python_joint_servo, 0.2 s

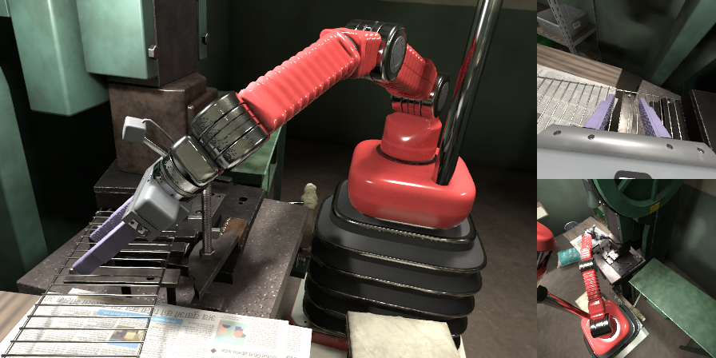R joints -68 64 41 135 -53 70, 502 767 123, 69 19 -70, 30 -95 4, 57. Camera 154 1160 482, 21 -87 -44, -96 -26 5
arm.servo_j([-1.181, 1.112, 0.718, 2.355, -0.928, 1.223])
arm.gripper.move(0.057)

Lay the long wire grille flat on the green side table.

arm.servo_j([-1.185, 1.124, 0.614, 2.410, -0.978, 1.138])
arm.gripper.move(0.047)
